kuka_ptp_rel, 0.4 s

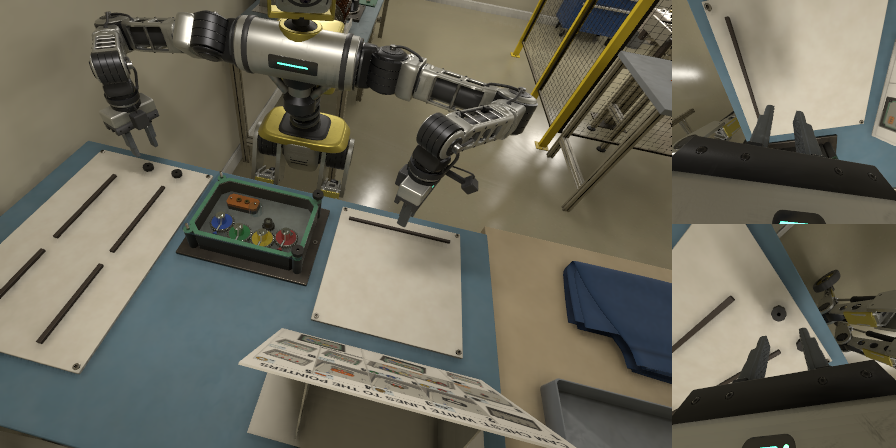R joints 135 106 -131 138 -95 100 -29, 253 -359 87, 0 1 -100, -91 41 0, 42. L joints 94 73 -83 116 96 -100 -72, 373 322 155, 0 0 -100, 91 -43 0, 28. Torso joints 407. Base. Camera 873 196 692, -63 -3 -77, -17 98 11

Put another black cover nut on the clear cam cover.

R: PTP_REL {A1 -13.80, A2 0.24, A3 3.46, A4 -2.04, A5 -5.60, A6 -9.57, A7 -6.29}
R: GRIP(45.2)
L: PTP_REL {A1 0.19, A2 -0.03, A3 0.12, A4 0.04, A5 0.16, A6 -0.23, A7 0.10}
SET_torso({t1 -1.4})
